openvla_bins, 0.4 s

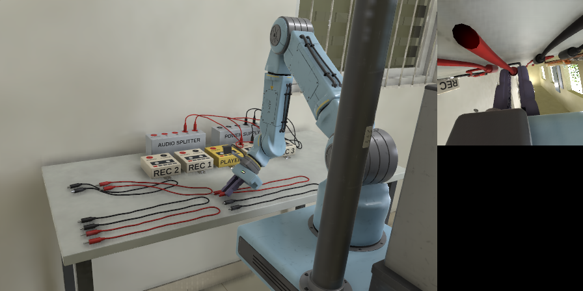R 24 134 1107, -69 70 -15, 48 30 -83, 10. Base. Camera 519, 5 -94 -33

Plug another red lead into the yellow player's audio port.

127 81 133 147 111 96 0 128 128 128
